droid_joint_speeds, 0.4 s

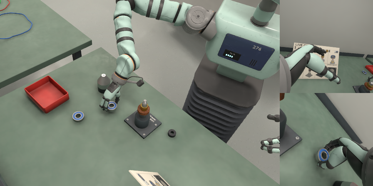R joints 61 95 -72 117 64 -60 95, 485 -405 26, 0 0 -100, 95 -32 0, 40, tips 12 13 105, 20 65 105, 5 65 105. L joints 70 53 -18 102 101 -76 90, 563 95 348, 0 -84 -55, -100 5 -8, 81, tips 13 10 103, 18 -89 104, 3 -89 105. Torso joints 222. Base. Camera 993 -79 806, -61 -25 -75, -46 88 8

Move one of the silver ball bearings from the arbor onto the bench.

[0.05, -0.05, -0.14, -0.04, -0.10, 0.06, 0.06, 0.69, 0.001, -0.003, 0.002, 0.000, 0.000, 0.000, 0.000, 0.000, 0.000, -0.01, 0.00, 0.00, 0.00, 0.00, 0.00, -0.01, 0.00, 0.000, 0.000, 0.000, 0.000, 0.000, 0.000, 0.000, 0.000, 0.000, 0.002, 0.000, 0.000, 0.000]
